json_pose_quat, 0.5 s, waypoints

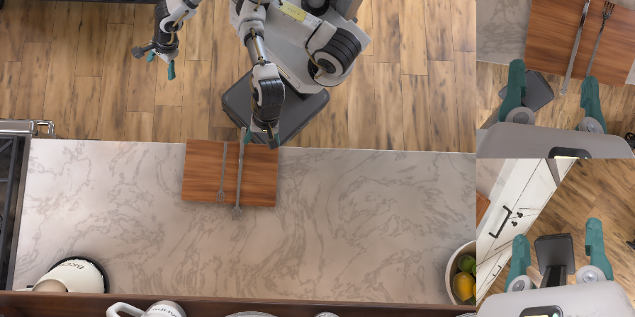R 444 -157 155, 41 4 -91, 10 -99 0, 72. L 383 212 165, 32 27 -91, 66 -75 1, 72. Camera 601 336 1243, -12 -12 -99, -73 68 1
{"right": {"position": [0.444, -0.157, 0.155], "rotation": [0.011, -0.976, -0.051, -0.209], "gripper": 0.072}, "left": {"position": [0.383, 0.212, 0.165], "rotation": [0.074, -0.913, -0.344, -0.204], "gripper": 0.072}}

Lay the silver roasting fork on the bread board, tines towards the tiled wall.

{"left": {"position": [0.377, 0.212, 0.168], "rotation": [0.076, -0.914, -0.345, -0.201]}}
